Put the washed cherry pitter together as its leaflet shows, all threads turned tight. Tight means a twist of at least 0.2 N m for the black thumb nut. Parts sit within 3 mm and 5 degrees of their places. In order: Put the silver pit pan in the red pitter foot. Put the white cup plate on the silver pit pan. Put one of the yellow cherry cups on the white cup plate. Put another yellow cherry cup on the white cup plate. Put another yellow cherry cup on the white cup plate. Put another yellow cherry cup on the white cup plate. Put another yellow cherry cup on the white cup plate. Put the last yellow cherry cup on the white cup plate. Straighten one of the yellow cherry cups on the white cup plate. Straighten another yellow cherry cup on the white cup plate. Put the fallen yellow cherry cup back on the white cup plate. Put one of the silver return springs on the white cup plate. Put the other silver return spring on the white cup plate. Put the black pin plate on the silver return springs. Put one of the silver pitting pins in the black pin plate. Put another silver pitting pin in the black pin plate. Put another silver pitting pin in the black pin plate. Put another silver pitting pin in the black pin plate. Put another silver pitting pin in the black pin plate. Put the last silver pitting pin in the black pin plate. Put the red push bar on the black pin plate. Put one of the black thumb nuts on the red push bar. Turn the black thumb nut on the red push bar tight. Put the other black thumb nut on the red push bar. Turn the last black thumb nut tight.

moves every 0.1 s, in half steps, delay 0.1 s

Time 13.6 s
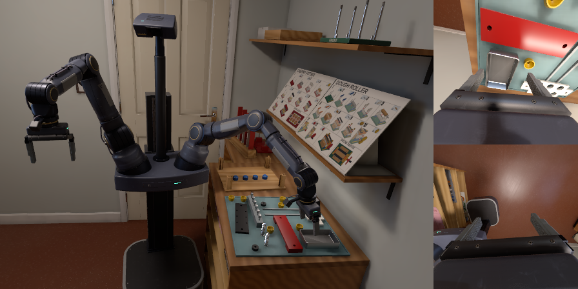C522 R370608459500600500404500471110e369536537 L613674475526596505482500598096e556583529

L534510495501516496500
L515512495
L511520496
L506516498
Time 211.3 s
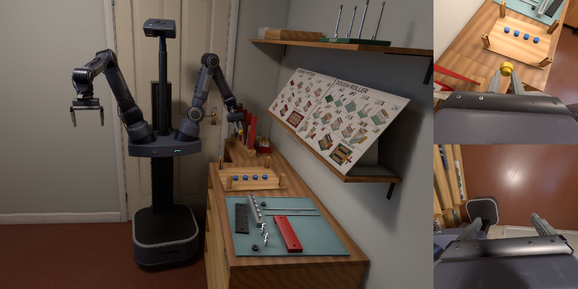C522 R356608557500600500405500470110e354537634 L550643671530574440411500454023e495534684

hold
R501502502 L499502503
R500512500e500512500 L500510500e498512501
R498524501e500526500 L500524500e496526501
R498538501e500540500 L500538500e498538501
R501546502e500542500 L501548502e506544500
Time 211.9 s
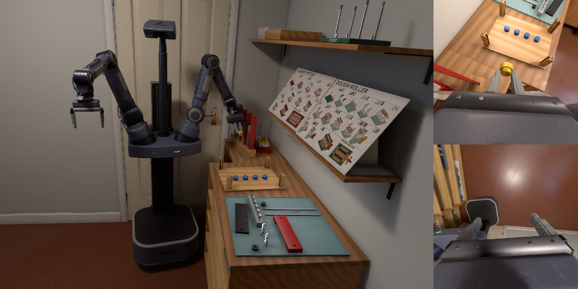C522 R356612557500600500405500470110e354542634 L550646671530574440411500454023e495539684

R501552502e501542497 L500554500e514546498
R500550500e502544499 L500550500e508544497
R500546500e500544500 L501546502e502544499
R499544503e500544500 L499542503e498544501
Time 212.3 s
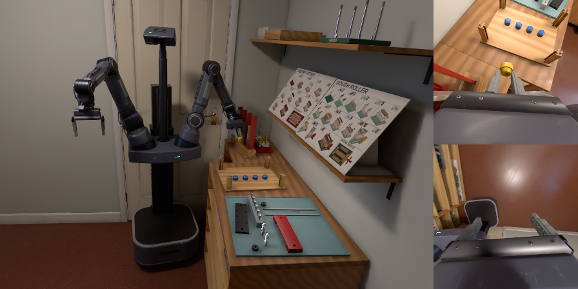C522 R357622557500600500405500470110e354548634 L550656671530574440411500454023e497546684

R499542503e498542501 L498542501e498542501
R500540500e500542500 L500542500e497542499
R498540501e500544500 L500540500e496542499
R503540501e500542500 L501540502e497542499
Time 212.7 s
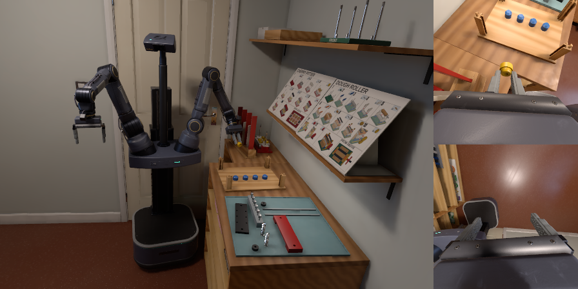C522 R356632557500600500405500470110e354560634 L550667671530574440411500454023e497558684

R499542503e498542501 L499542503e498542501
R500542500e500542500 L501542502e498542501
R498542501e500544500 L500542500e498542501
R500536500e498542501 L500536500e491540499
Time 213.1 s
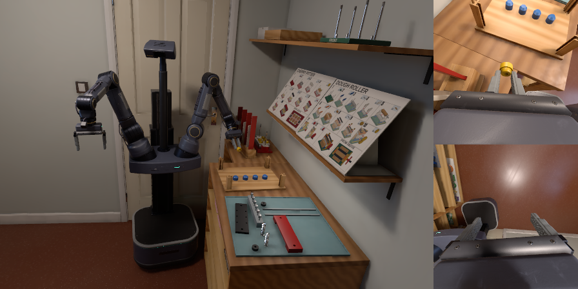C522 R356641557500600500405500470110e354569634 L550675671530574440411500454023e497567684

R499526503e499540503 L498526501e481536500
Re499524503 L499512503e485520501
hold
hold
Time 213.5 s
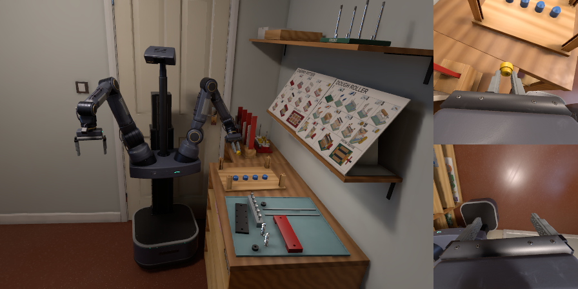C522 R357646557500600500405500470110e354575634 L550680671530574440411500454023e494572684

hold
R500502500
hold
L502510499
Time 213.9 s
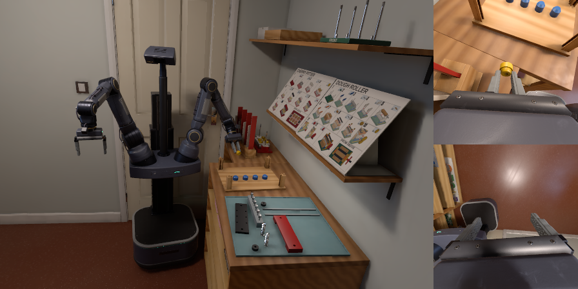C522 R356646557500600500405500470110e354574634 L550680671530574440411500454023e494572684

L504522501
L507534502502500499500
L507540502
L505534503
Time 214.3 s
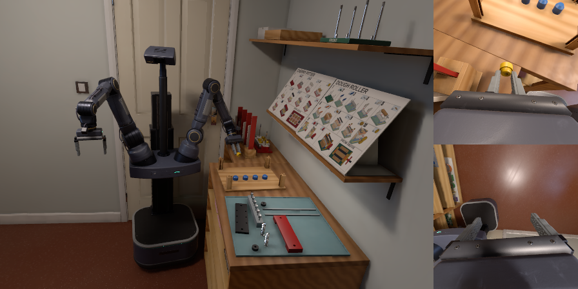C522 R356646557500600500405500470110e354574634 L551685671530574441411500454023e503574683

L501522502500500500519
hold
L500502500
hold
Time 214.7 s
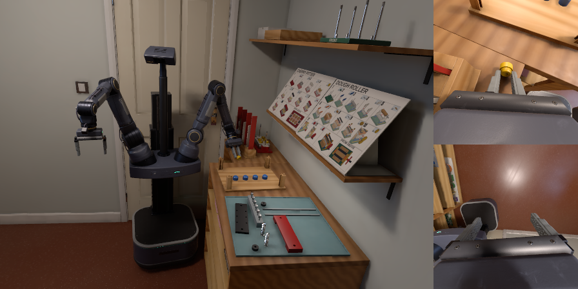C522 R357646557500600500405500470110e354574634 L551689671530575441411500454023e507575683

hold
hold
hold
L499498498508500504500
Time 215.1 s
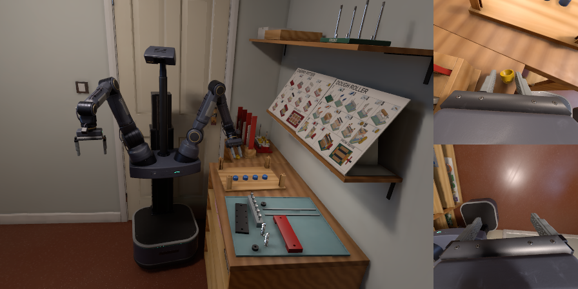C522 R357646557500600500405500470110e354574634 L552689671530575441411500454042e508576683

L500498494516500510500
L503496491526500515500
L504496488536500520500
L505494490543500522500
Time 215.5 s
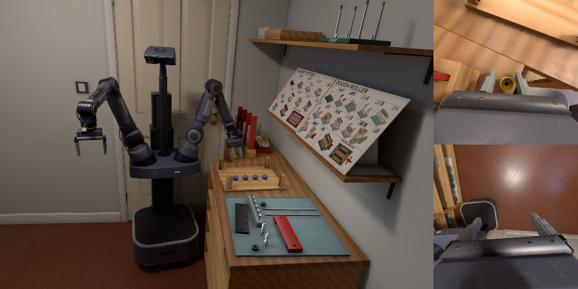C522 R357646557500600500405500470110e354574634 L552689669524585452411499455042e498573685

L505496496543498522500
L502500499545498523500
L499502503548498524500
L499502504554498529500
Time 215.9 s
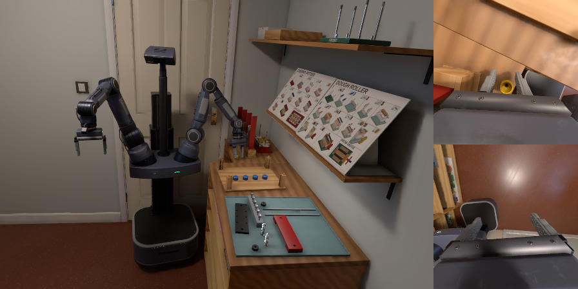C522 R356646557500600500405500470110e354574634 L553688668509598482411500455042e497572685

L500502506559498531500
L500502506564500534500
L498500507568500532500
L500500506570500534500e616558456
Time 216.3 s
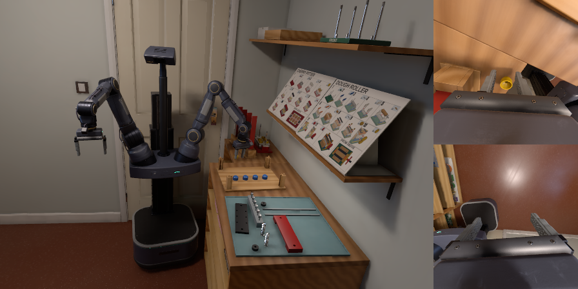C522 R356646557500600500405500470110e354574634 L553689669487596525411499455042e515578680

L498500507566498533500
L498500507564498534500
L495498504558500529500
L497498503543500522500
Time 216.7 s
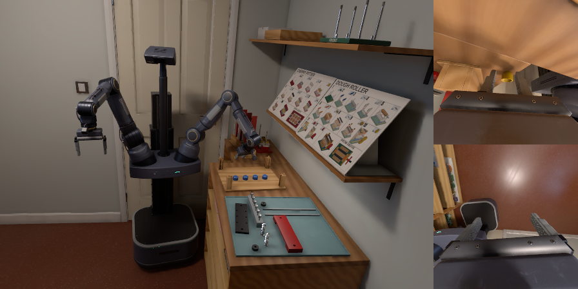C522 R357646557500600500405500470110e354574634 L553689669467569565411500454042e535593667

L497498503523500513500
L497498503511500507500
hold
hold
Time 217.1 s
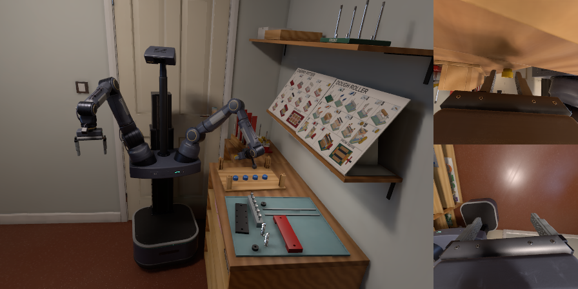C522 R357646557500600500405500470110e354574634 L552688669462554575411500454042e539598663

hold
hold
L499500503
L499500504
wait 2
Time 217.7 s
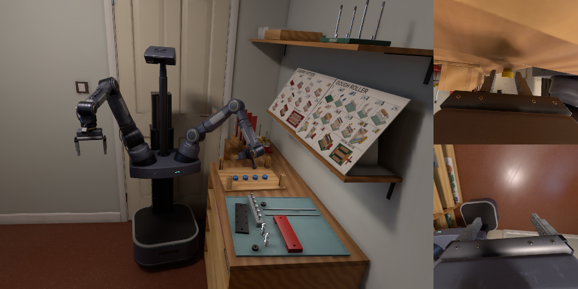C522 R357646557500600500405500470110e354574634 L553689670462554575411500454042e539598663

hold
L497492499492494494500
L497484499484488489497
L494480502475484483500
L493480504469480476500
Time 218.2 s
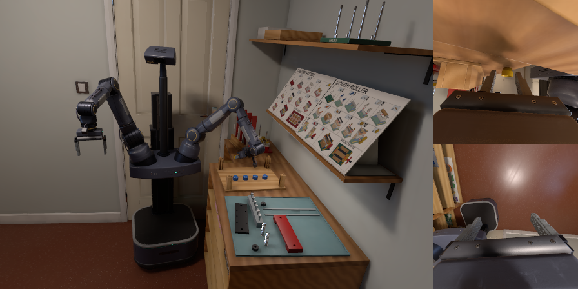C522 R357646557500600500405500470110e354574634 L552687670461561568414501450042e535593668

L493486504467476469500
L493496504467472464500
L492502507463470457500
L491502511461468452500
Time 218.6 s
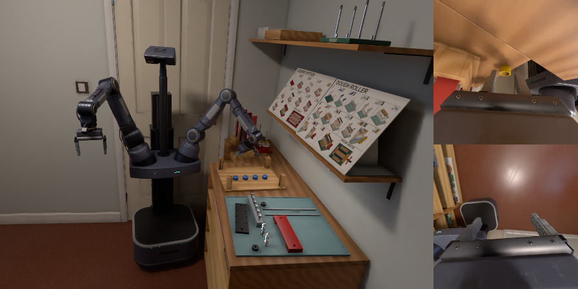C522 R357646557500600500405500470110e354574634 L551685670468584544425506434039e520581678

L492500513458466449500
L494498513458464449500
L494496513458466451500
L496496512462470456500
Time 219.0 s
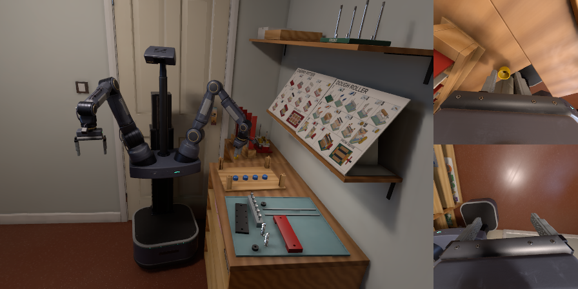C522 R356646557500600500405500470110e354574634 L549685673495599511447507415039e496572685

L499496511472476465500
L501496508482486478500
L499498504492494490500
L499500503497498497500
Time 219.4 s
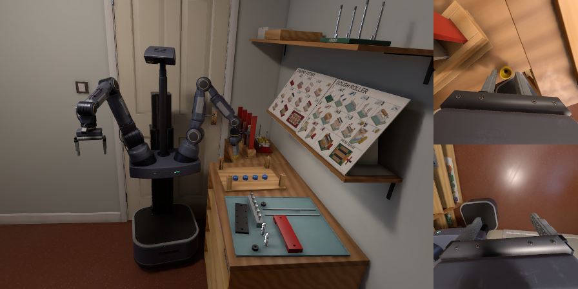C522 R356646557500600500405500470110e354574634 L549685675516598493461500408039e485571687

L500500500
L502500499500500500500
hold
hold
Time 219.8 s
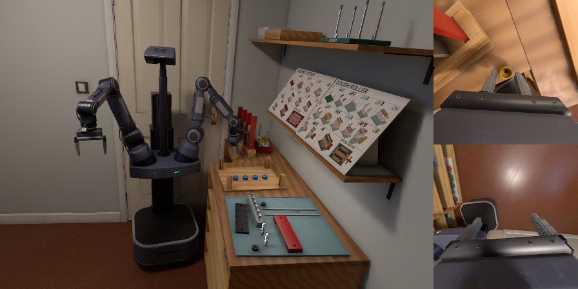C522 R356646557500600500405500470110e354574634 L549685674517598493461500408039e485571687

hold
hold
hold
L500500500
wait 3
L500506500
L500514500
L500522500
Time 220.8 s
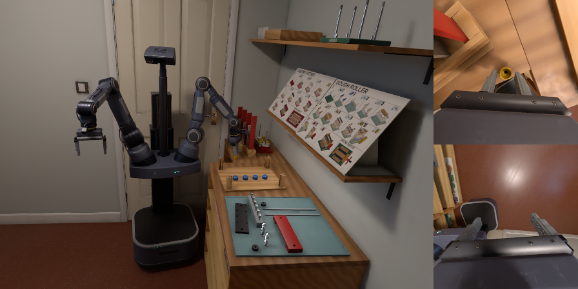C522 R356646557500600500405500470110e354574634 L549686674517598493461500408039e487571686

L498524501
L498518501
L498510501
L501504502
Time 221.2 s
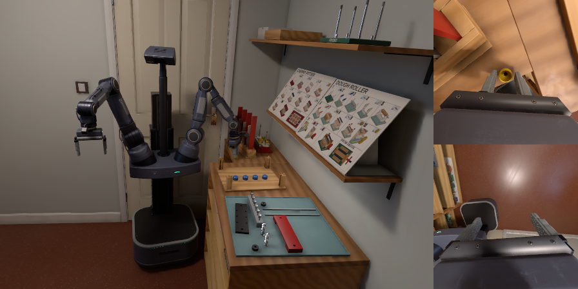C522 R357646557500600500405500470110e354574634 L549690674517598493461500408039e490571686

hold
hold
L500500500500500500497
hold
